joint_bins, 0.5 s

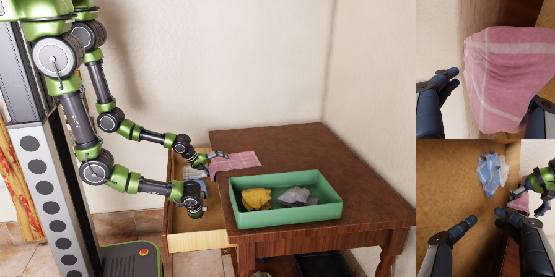R joints 2 -1 71 23 -64 -82, 469 -75 691, 29 84 -47, 16 44 88, 30, tips 0 -24 146, 12 23 146, -12 23 147. L joints -16 -2 77 -11 -48 21, 599 121 747, 93 0 -36, -36 0 -93, 93, tips 0 55 146, 12 -54 147, -12 -55 147. Torso joints 650. Base. Camera 363 -1187 1542, 12 89 -43, 99 -16 -5

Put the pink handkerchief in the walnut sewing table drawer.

128 128 128 128 128 128 60 128 128 128 128 128 128 128 128 128 124 117 143 127 123 131 121 128 117 127 128 137 128 128 137 128 128 128 128 128
